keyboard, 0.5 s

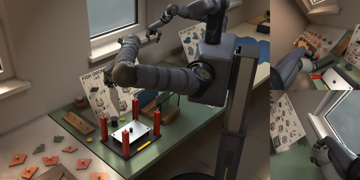R 108 729 1760, 0 100 0, -98 0 18, 22, tips 15 28 125, 24 65 125, 6 66 126, -10 40 66, -22 39 60. L -114 722 1222, 2 100 4, 91 -4 42, 0, tips 15 -41 124, 24 -53 126, 7 -54 125, -10 -43 56, -22 -42 51. Base. Camera 1062, -1 53 85, 100 1 0

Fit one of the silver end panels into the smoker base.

L> a3 f12 s65 k5 q17
